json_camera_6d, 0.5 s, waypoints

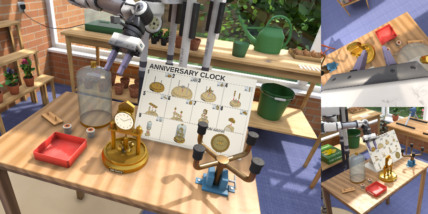R -156 -127 773, -41 90 -16, -86 -32 40, 44. Base. Camera 567, 9 -86 -50
{"arm": {"position": [-0.156, -0.127, 0.773], "rotation": [-0.308, -0.298, -0.903, -0.858, -0.323, 0.399], "gripper": 0.044}, "base": [0.000, 0.000, 0.000]}

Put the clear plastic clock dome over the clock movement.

{"arm": {"position": [-0.235, -0.197, 0.865], "rotation": [-0.501, -0.448, -0.741, -0.586, -0.454, 0.671], "gripper": 0.044}, "base": [0.000, 0.000, 0.000]}
